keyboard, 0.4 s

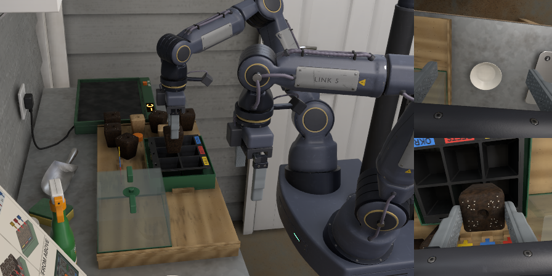R -67 638 1221, 0 100 1, 18 1 -98, 51. L 100 534 834, 0 100 0, 20 0 -98, 110. Camera 822, 2 48 88, 100 -4 0

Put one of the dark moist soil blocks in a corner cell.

R> a5 r2 s30 q1 x6
